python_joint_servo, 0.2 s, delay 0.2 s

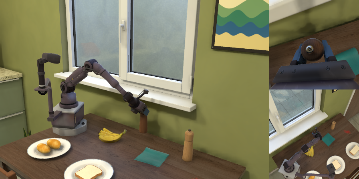R joints 32 48 11 80 50 52 -109, 533 -102 209, 46 57 -68, 78 -62 0, 45. Camera 680 -1630 802, -13 95 -28, 99 14 2
arm.servo_j([0.558, 0.846, 0.199, 1.397, 0.876, 0.901, -1.902])
arm.gripper.move(0.045)

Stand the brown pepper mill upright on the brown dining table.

arm.servo_j([0.576, 0.968, 0.227, 1.390, 0.900, 0.825, -2.003])
arm.gripper.move(0.036)
